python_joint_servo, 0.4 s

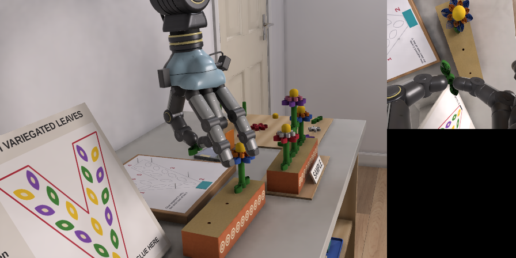R joints -33 60 39 71 -34 62 -85, 541 669 168, -6 1 -100, -93 37 6, 7, tips 0 -18 158, 30 106 170, 0 12 160, -30 106 171. Torso joints 579. Camera 167 1375 442, 46 -84 -29, -89 -46 -7
arm.servo_j([-0.572, 1.054, 0.676, 1.238, -0.601, 1.080, -1.480])
arm.gripper.move(0.007)
arm.move_thumb(0.000, -0.018, 0.158)
arm.move_index(0.030, 0.106, 0.170)
arm.move_middle(0.000, 0.012, 0.160)
arm.move_ring(-0.030, 0.106, 0.171)
torso.move(0.579)

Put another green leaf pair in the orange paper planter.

arm.servo_j([-0.695, 1.195, 0.651, 1.085, -0.633, 1.066, -1.438])
arm.gripper.move(0.000)
arm.move_thumb(0.000, -0.016, 0.157)
arm.move_index(0.030, 0.105, 0.170)
arm.move_middle(0.000, 0.007, 0.158)
